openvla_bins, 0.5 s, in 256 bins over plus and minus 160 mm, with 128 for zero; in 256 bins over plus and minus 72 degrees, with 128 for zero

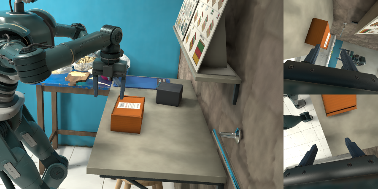R -115 -1 1198, -7 94 35, 99 9 -5, 80. L -95 -74 1556, 41 53 -74, 15 -84 -51, 60. Base. Camera 603, 7 -93 -35

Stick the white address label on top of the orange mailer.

126 128 120 128 128 128 186 128 128 128 128 128 128 138 128 128 128
